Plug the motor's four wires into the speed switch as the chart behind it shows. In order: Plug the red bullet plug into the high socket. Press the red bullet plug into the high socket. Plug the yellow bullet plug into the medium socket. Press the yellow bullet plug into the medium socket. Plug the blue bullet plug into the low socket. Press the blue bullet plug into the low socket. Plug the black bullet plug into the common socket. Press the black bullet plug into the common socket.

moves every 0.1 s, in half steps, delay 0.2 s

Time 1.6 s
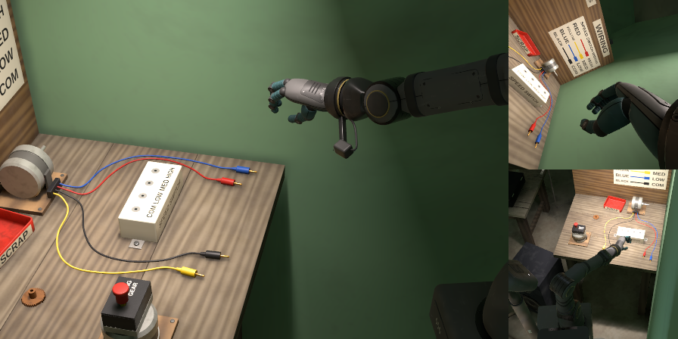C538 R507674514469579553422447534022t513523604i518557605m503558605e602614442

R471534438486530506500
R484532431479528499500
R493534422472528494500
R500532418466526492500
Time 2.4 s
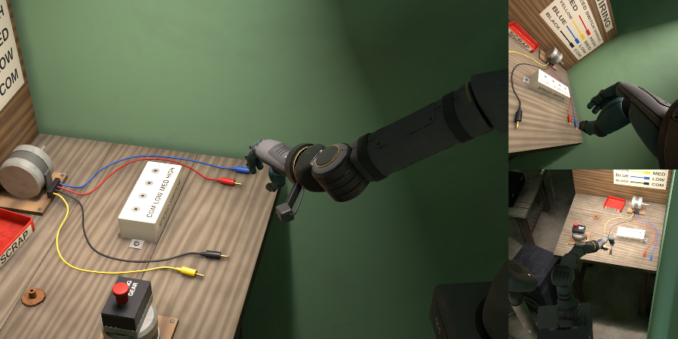C538 R500687488486590540442460571026t513521605i518559606m503559605e590615441

R515516419449518486500
R511510435458514489500
R510506453469510492500
R504502473482504496500
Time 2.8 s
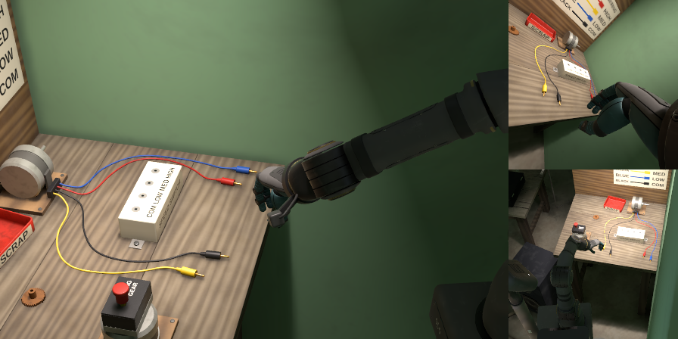C538 R503691472497599511450489586026t513521605i518559606m503559605e591615440

hold
hold
hold
hold
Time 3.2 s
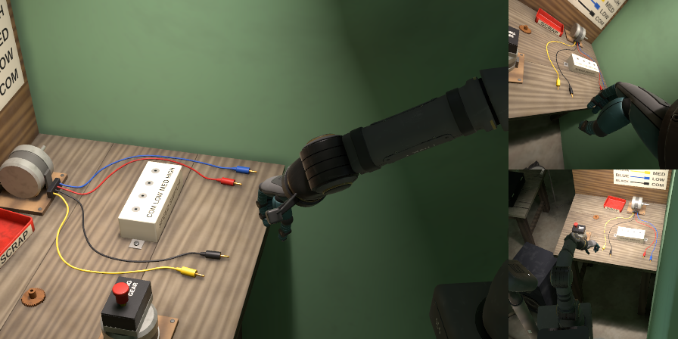C538 R504691466500600500452500588026t513521605i518559606m503559605e591614440

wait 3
B501499499
B508495492
B520489481
R494504506 B533481468
B543474458
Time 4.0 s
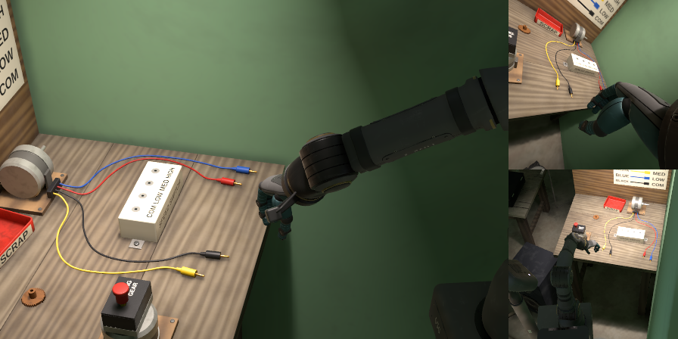C538 R504691468500600500453500588026t513521605i518559606m503559605e590614441

R496502504 B549469451
B551467448
B550468450
B545472455
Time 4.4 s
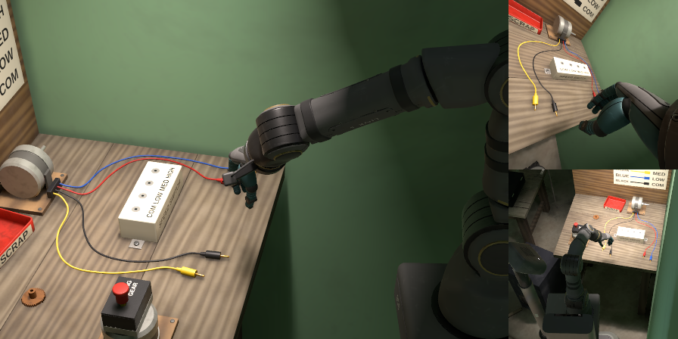C538 R490692490500600500463500593026t513521605i518559606m503559605e573615453

B536478464
B524486475
B511493488
hold
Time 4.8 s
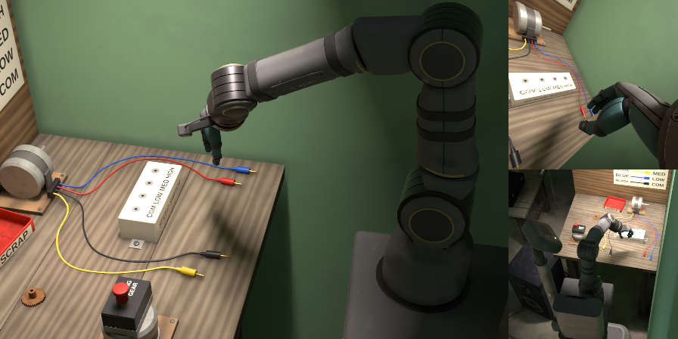C538 R478692517500600500476500597026t513521605i518559606m503559605e556614469

hold
hold
hold
hold
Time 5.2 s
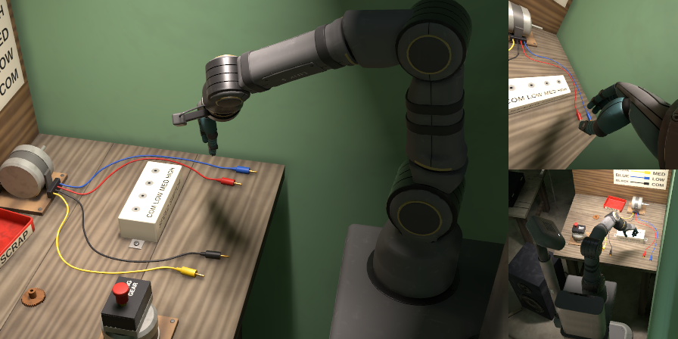C538 R477691521500600500478500597026t513521605i518559606m503559605e554614472

hold
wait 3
R501506510500504500500
R502516522500512500500
R502532545499524497500
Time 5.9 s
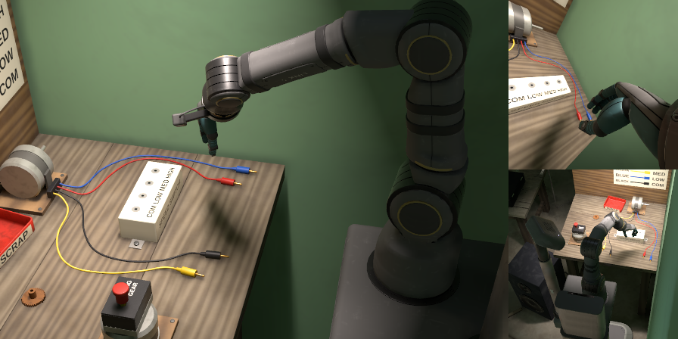C538 R477692520500600500478500597026t513521605i518559606m503559605e554614472

R503546564499534497500
R505558581500544496500
R508564589501548498500
R508564589502548497500
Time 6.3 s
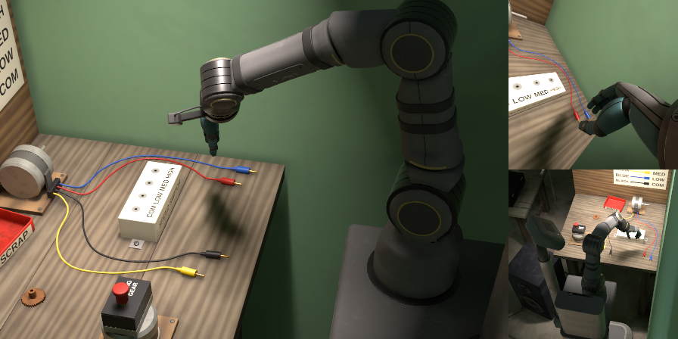C538 R478697527501600500490501600026t513521605i518559606m503559605e548616475

R507558582501544498500
R505542560501532498500
R504528539501522498500
R501512519
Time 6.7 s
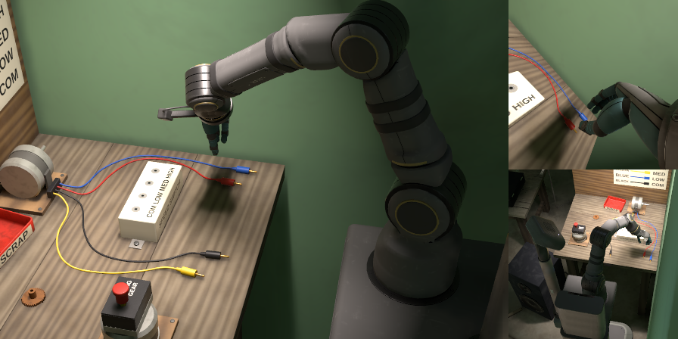C538 R479708543503600499520500598026t513521605i518559606m503559605e534621483

R501506507500504500500
hold
hold
R500498500
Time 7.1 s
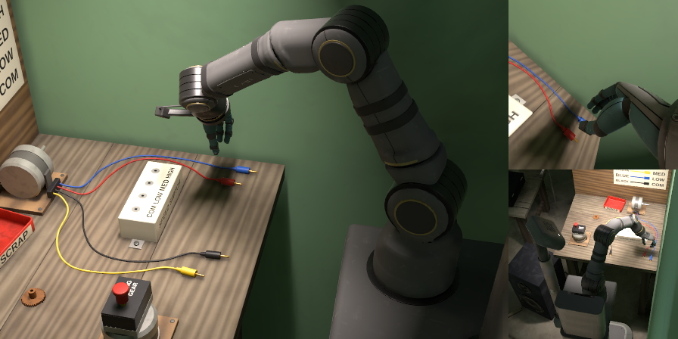C538 R480712548504600499530500595026t513521605i518559606m503559605e529624486

hold
hold
hold
R498498499
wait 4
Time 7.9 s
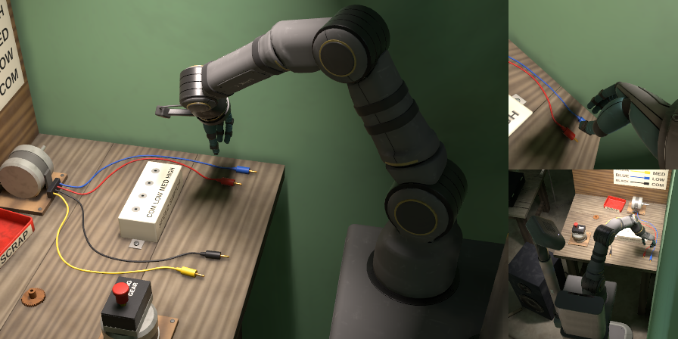C538 R480712548503600499530500596026t513521605i518559606m503559605e530624486

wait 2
R504512497t500501500i500498500m500498500
R507528495
R511554488
R513574484t500501500
R516578484
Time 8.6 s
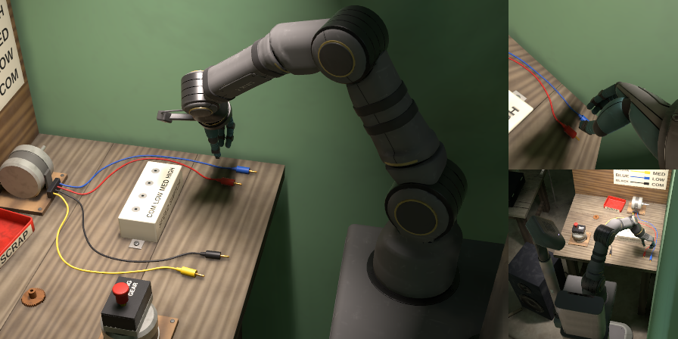C538 R481715547503600499530500596023t513521605i518557606m503557605e529624486

R514570487
R508552493
R504536497
R500520500
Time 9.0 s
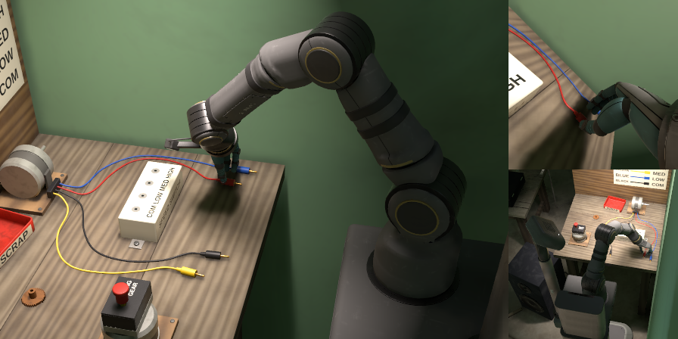C538 R483728544503600499530500596022t513522605i518557606m503557605e525627487

hold
Rt500505500i500495500m500495500
hold
Rt500506500i500494500m500495500
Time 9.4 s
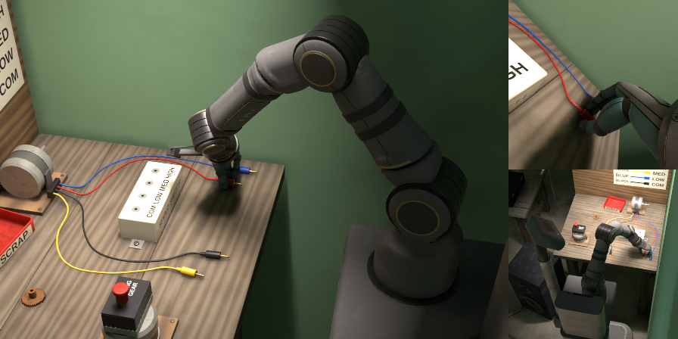C538 R483731544503600499530500596022t513522605i518556605m503556605e523629488

Rt500504499i500496499m500499499
Rt501509498i500492498m500497499
Rt501514495i499488496m500495498
Rt501514495i499488496m500494498
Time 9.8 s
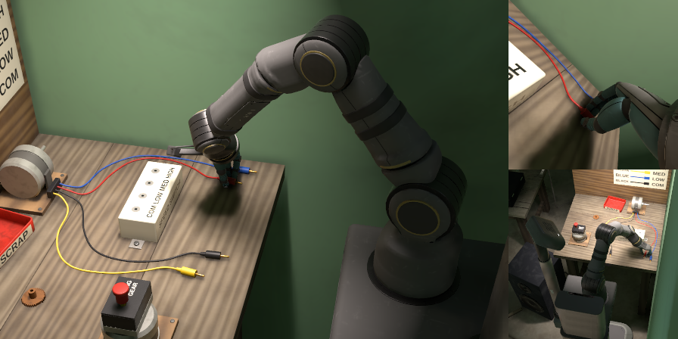C538 R484731545503600500530499595013t513527604i518554606m503552605e523629488

Rt500512496
hold
hold
hold
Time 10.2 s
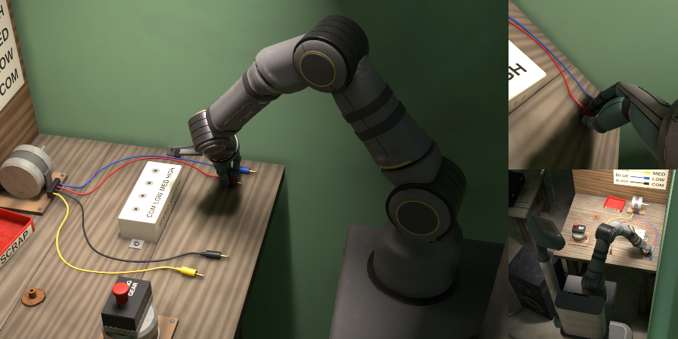C538 R483731545503600500530499595009t513530604i517552605m503551605e523629488

hold
R499494497
R495480497500500504500
R479454500506502515500
R465432501510502526500
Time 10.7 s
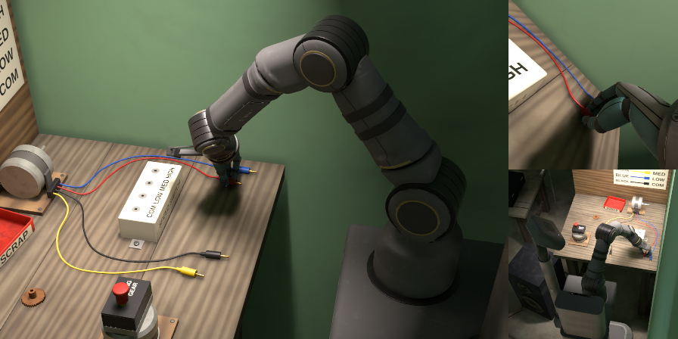C538 R483731544503600499530500596009t513530604i517551605m503551605e523629488

R448420499515502538500
R438418495518502546500
R433424488519502552500
R435434485519502552500
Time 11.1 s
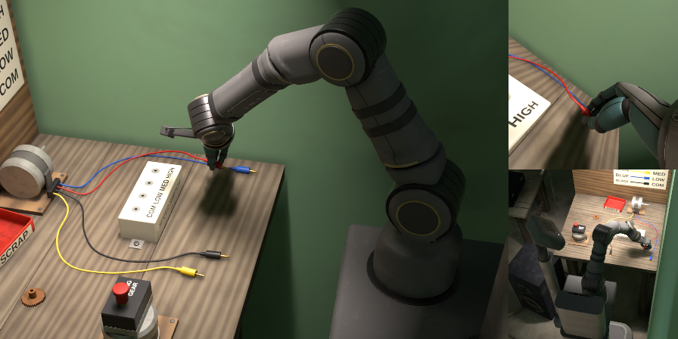C538 R476718544485599507531498595009t513529604i517551605m503551605e528624484

R437450481521504553500
R443464480522504551500
R447480480522504551500
R452492483521502553500
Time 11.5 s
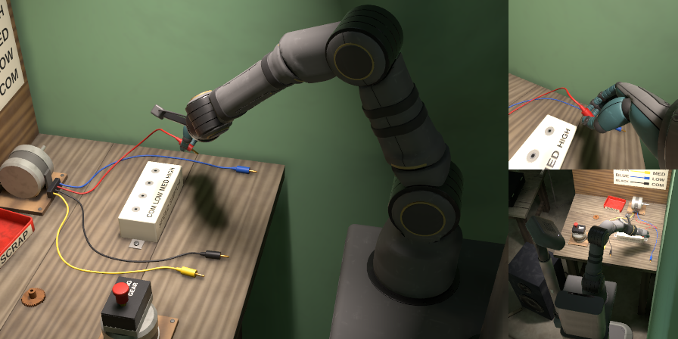C538 R463707542454587520534496594009t513529604i517551605m503551605e533621479

R458502488519502552500
R464506494521502553500
R473510499521504553500
R479512500520502555500
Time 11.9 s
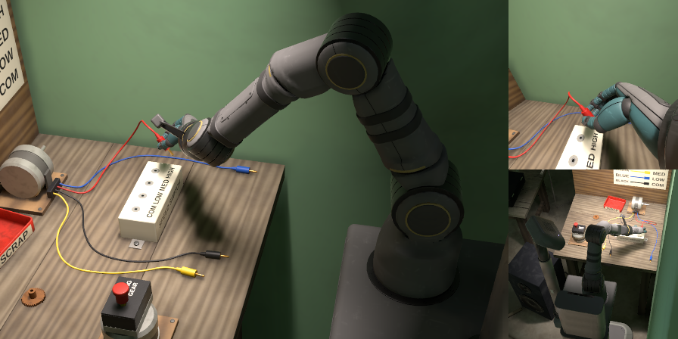C538 R454705539430565531536495593009t513529604i517551605m503551605e529622476

R487514499520502555500
R494516499519502552500e439550498
R501516498518502549500
R505514498517502544500
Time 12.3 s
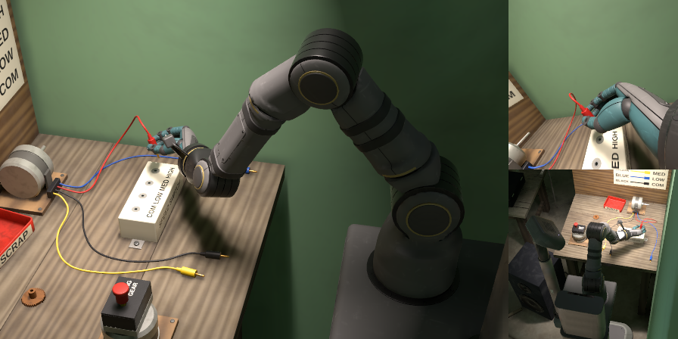C538 R450706539414534539540495592009t513529604i517551605m503551605e520628476

R507510499513502535500
R504508500508500523500
R502502501505500512500i500491498m501494498
R502500501
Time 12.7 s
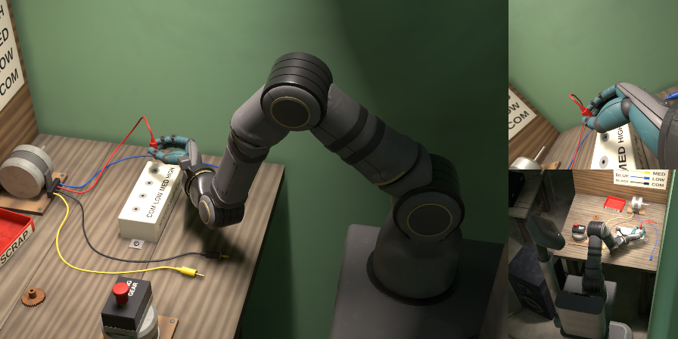C538 R451707539409507542541497591009t513529604i517551605m503551605e511637476

hold
hold
hold
hold
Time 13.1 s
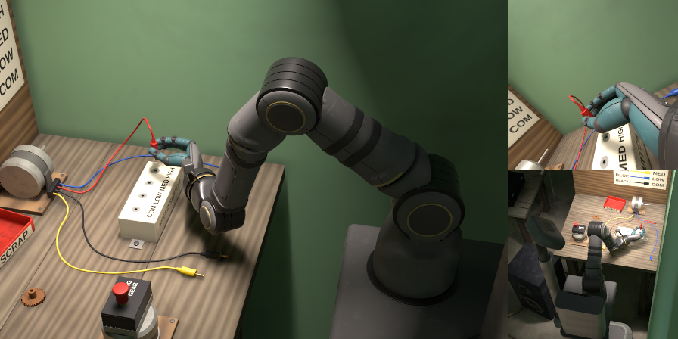C538 R451708539409503542541497591009t513529604i517551606m504550605e509639476

hold
R499500502
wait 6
R499508502
R500518500
R498526499501502503500
R498528499
R497524501
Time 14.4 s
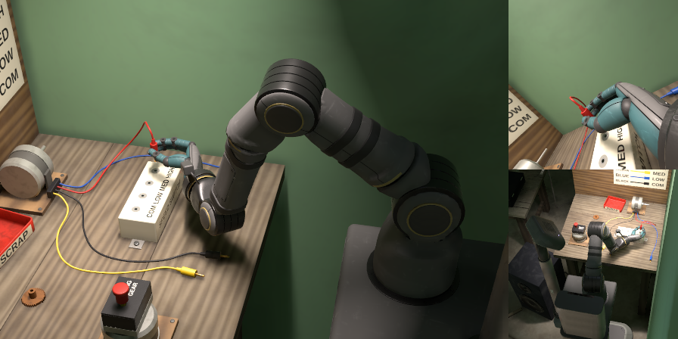C538 R451709539409503542541497591009t513529604i517551606m504550605e508640477

R500520500
R500516500
R500514500
hold
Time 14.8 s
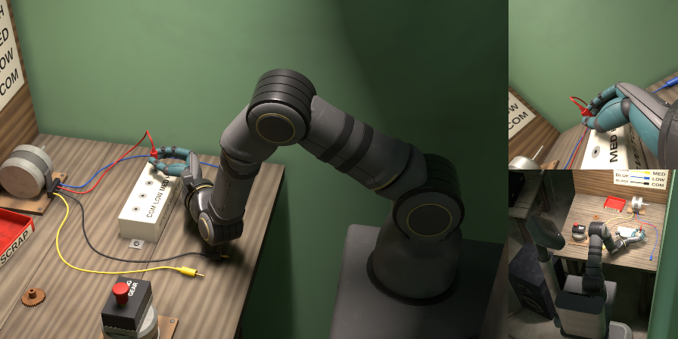C538 R450714539409502542542497591009t513529604i517551606m504550605e505644477

hold
hold
R500508500t500515494i500489495m500493496
R500512500t502524489i499483493m500490495
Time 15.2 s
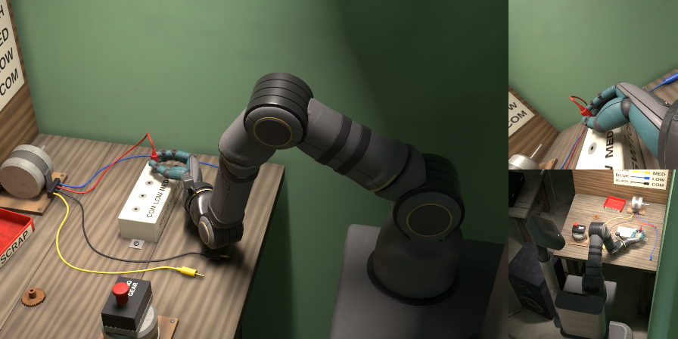C538 R450715539409502542542497591009t513529604i518551606m504550605e505646477

R500516500t502525488i499483493m500490495
R500516500t502526488i499482493m500489495
R500512500i499482492
Rt501525488
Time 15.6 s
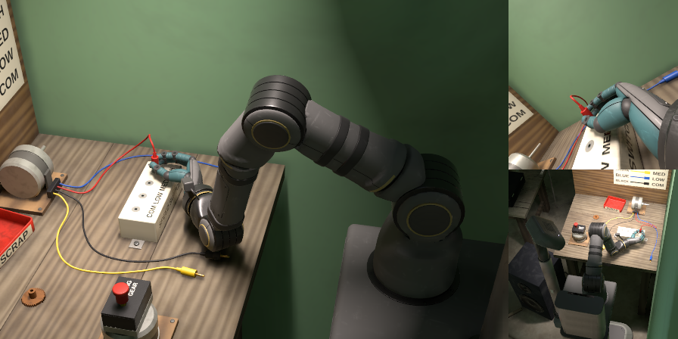C538 R450717539409502542542497591008t514530604i518551605m504550605e504647477

hold
hold
Rt500513495i501490497m500494498
Rt500499500i501500500m500499500
Ri501501500m500501500
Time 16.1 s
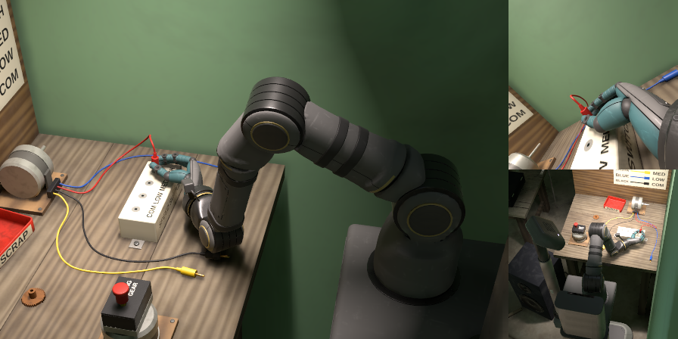C538 R450717539409501542542496590008t515530604i515551605m504550605e503648477

Rt499499500i500502500m500502500
Rt499499500i500502500m500502500
Rt499498500i499502500m500503500
Rt499498500
hold
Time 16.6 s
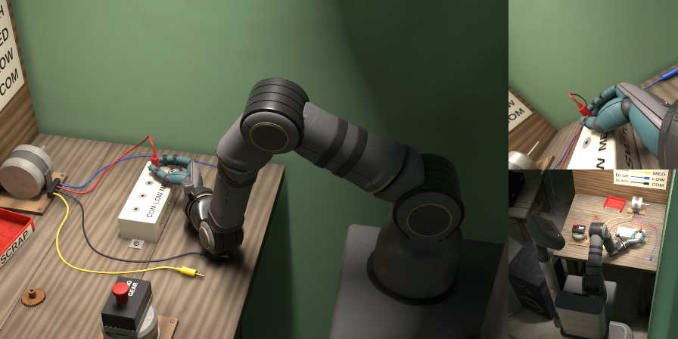C538 R450718539409502542542497591013t515528604i516553606m504552605e503648477

R499500502499498497500t499495500i501504500m500506500
R499498502498498492500t499495500m500507499
R501494503494498483500t499495500i502503499m499507499
R501490503489498471500t499497500i502501500m499505500
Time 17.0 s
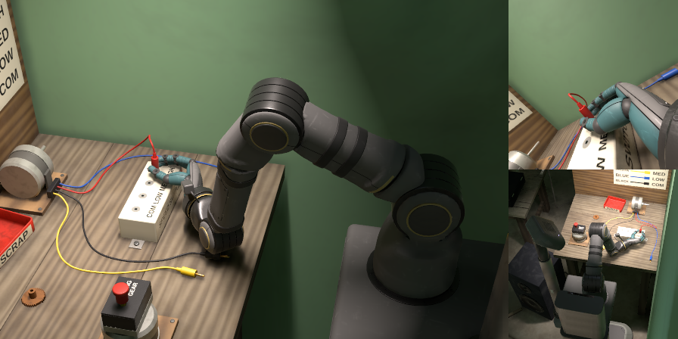C538 R450718539409503542542497591018t515525604i515555606m504555605e503648477

R498482503486496460500m499500501
R497476505482496451500m500498501
R497472505480496445500t499500500m500497500
R497470505479494443500
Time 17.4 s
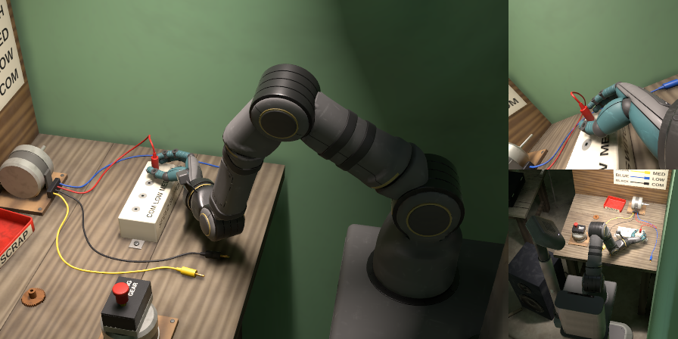C538 R450717539411520540540495592027t514520604i518558605m503562605e508641477

R495470504481494444500m500499500
R493470505481494444500
R492476502480494445500
R490480501478492444500
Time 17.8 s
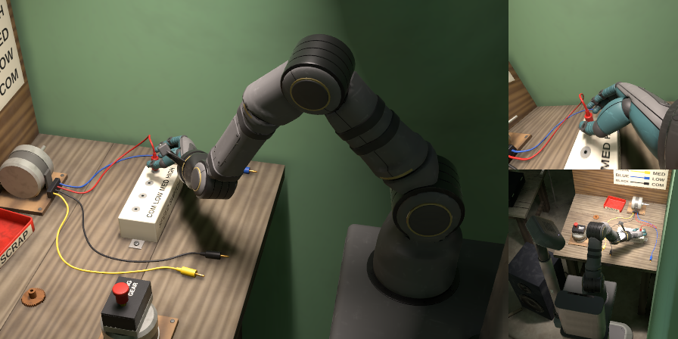C538 R450713540423554533536494593026t513520604i518558606m503559605e519629476

R490486497478494444500
R490492492479494443500
R490496485479494443500
R489498483479492443500
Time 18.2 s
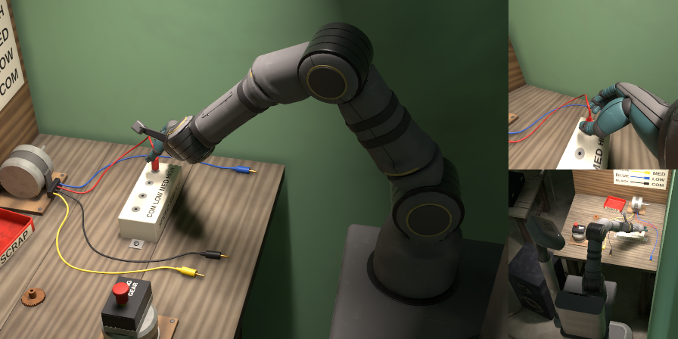C538 R449710540445580522530494595026t513520604i518558606m503559605e524626477

R489500483478494444500
R490500485479494447500
R494502490483494456500
R497504494488496468500
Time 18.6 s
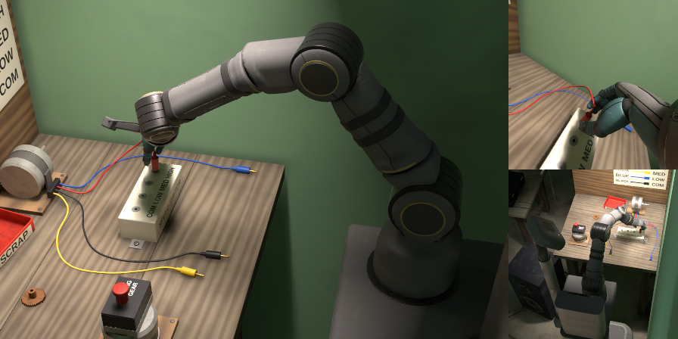C538 R448709537476597509525497597026t513520604i518558606m503559605e520629482

R498508499495498481500
R498514499
R499518502499498497500
R501524503
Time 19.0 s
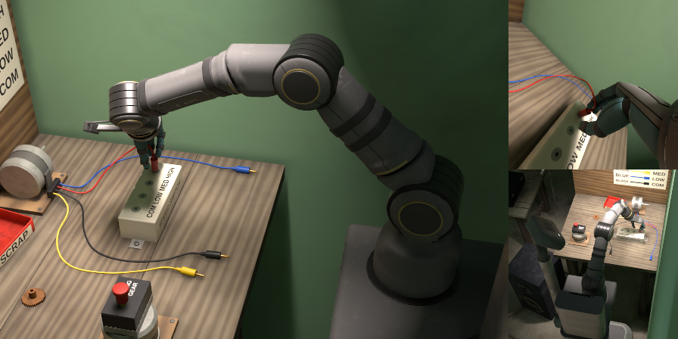C538 R448710535499600500523500597026t513520604i518559606m503559605e515635485

R501530503
R501532503i500501500
R502526501
R501526498
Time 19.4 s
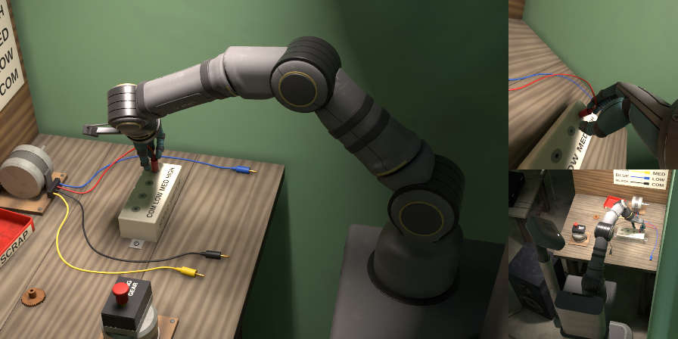C538 R448712535500600501522499598026t513520604i518558605m503558605e514636486

Ri499502501
Ri499503501m501502502
hold
Ri499503501m501503502
Ri499503502m500503503
Ri499504502
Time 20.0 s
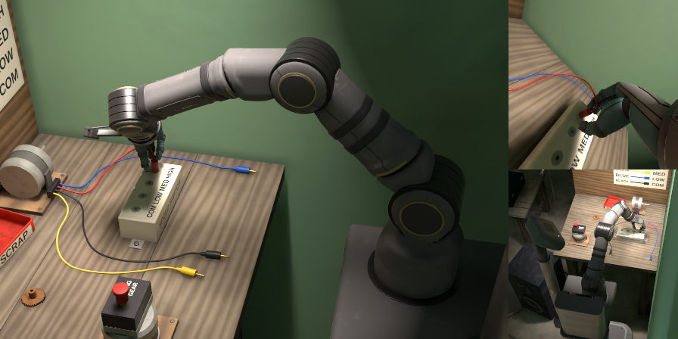C538 R448712536499600502522498598025t513520604i518558604m504558604e514636486

R501518498m500503503
R502508501
R508488502m500503502
R518460505m500503502
R541448493497502501500
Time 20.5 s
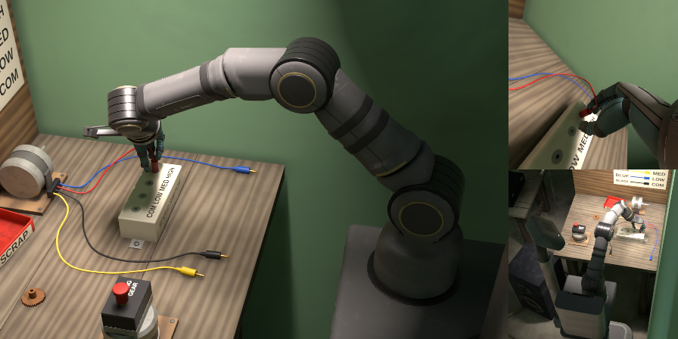C538 R448712536500600501522499598026t513520604i517560606m504558605e514636486

R564456472i500499500m500499499
R570484440498506499500i501498499m500498498
R550502411499508497500i501497499
R526514391499510497500
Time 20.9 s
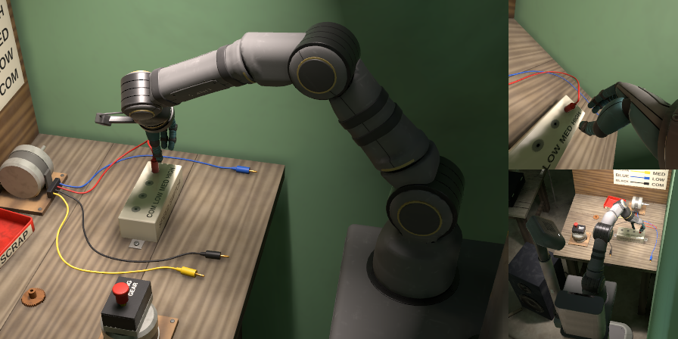C538 R456705533500600500522500597028t513520604i517561606m504560606e521630484

R514518384499510497500
R512520383499512497500
R512520383497512496500
R511520389497510496500
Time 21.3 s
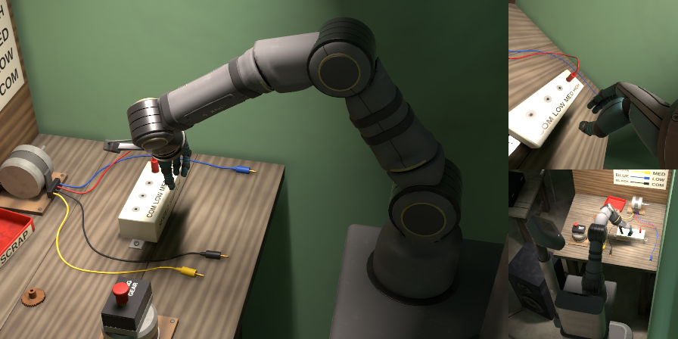C538 R462707513501600500528500596026t513520604i518559605m504559605e526625478

R511518398499510497500e491504467
R510514416499508497500
R508510440
R504506468498504499500
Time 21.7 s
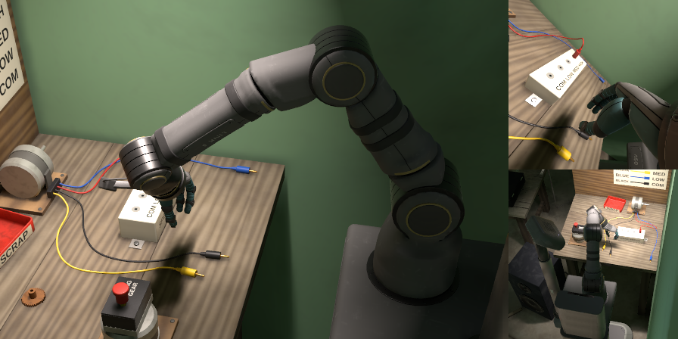C538 R464710493502600499535500594026t513520604i518558605m504559605e525625473

R501502487
hold
hold
hold
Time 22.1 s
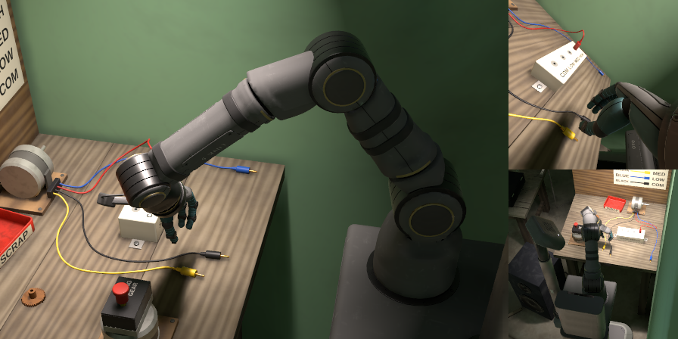C538 R465711487503600499537500593026t513520604i518558605m504559605e524625470

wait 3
R503512499500498500500i500499500
R505528496t500505499i500496499m500498499
R510554490501496498500t500501500i500499500m500499500
R513574484499496497500t500506499i500497499m500498500
R513578484498496499500t500499501i500501501
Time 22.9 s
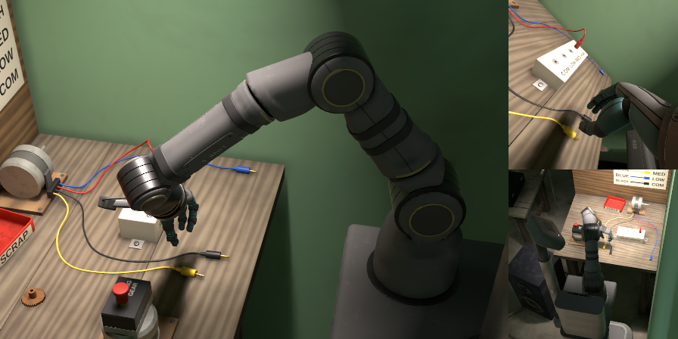C538 R465713486503600499536500593024t513521604i518557605m504558605e523626470

R511568488500496500500t500503500i500498500
R506552494t500498500i500502500m500501500
R504536497t500498500i500501500m500500501
R502520501
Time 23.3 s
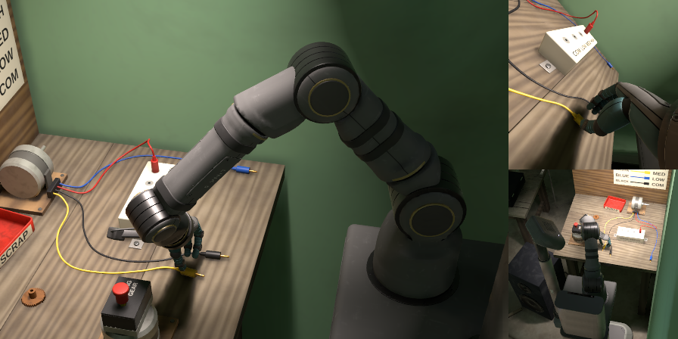C538 R467727484504600499534500594020t513524604i518556605m504557605e518629469

hold
hold
R500506500498500499500t500502501i500499501m500497500
Rt500504501i500497501m500495500
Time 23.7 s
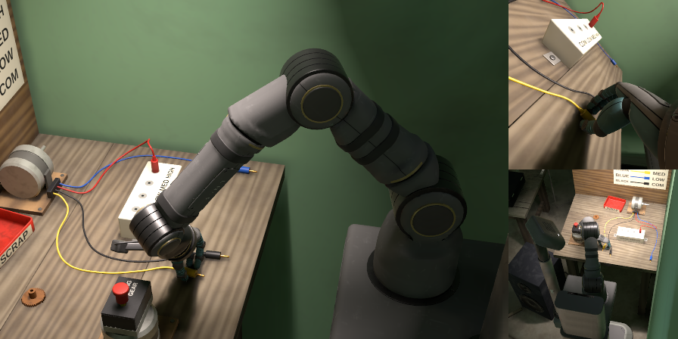C538 R467731483503600499533499594022t513522604i518556605m504556605e516631469

Ri500496500m500494500
Rt500503499i500498499m500499499
Rt501509498i500493498m500497499
R501506503t501514496i499490498m500496499
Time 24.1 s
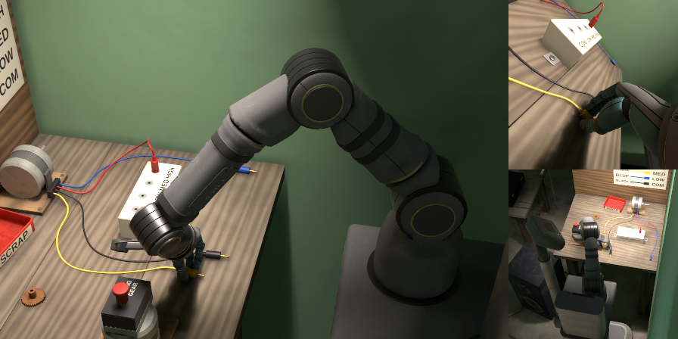C538 R467731483503600499533500594017t513524605i518555606m504551606e516631469

Rt502517495i499490497m500495498
hold
Rm500496498
hold
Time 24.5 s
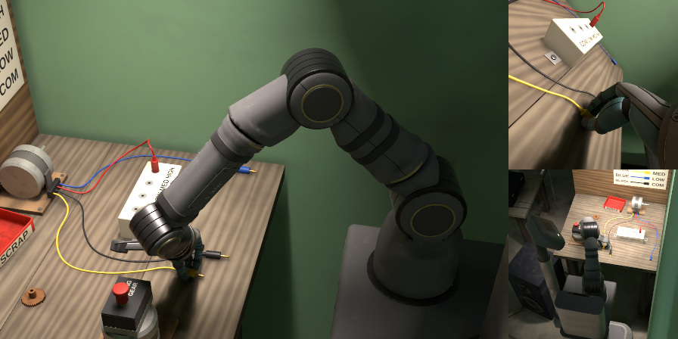C538 R467731483503600498533500594010t512527604i517549604m504550605e516631469

hold
hold
R500494504
R498478508503500504500
R484454516506502515500
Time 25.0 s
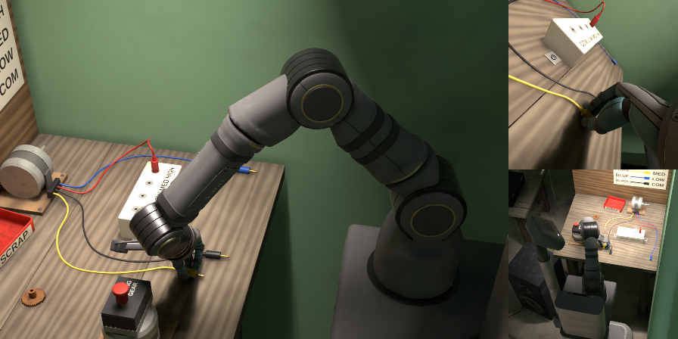C538 R467731483503600498533501594009t513528604i517549604m503550604e516631469

R473432528512502527500
R460420551517502539500
R459416573520502546500
R461424595521502548500t501513495i500492497
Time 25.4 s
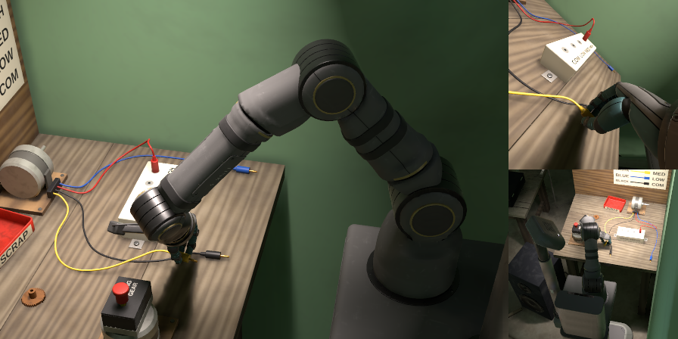C538 R464722487492600503534500594009t513528604i517550604m503550604e520628469

R466434610522502551500
R471450619522500551500
R475464619524500552500
R479480612524502552500
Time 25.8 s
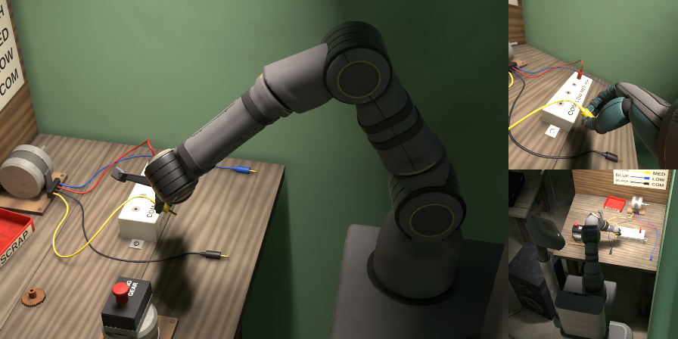C538 R456709504462591516536498593009t513528604i517550604m503550605e529622470

R481492599524502552500
R482502577522502551500
R481508554522502551500
R483512530521502553500
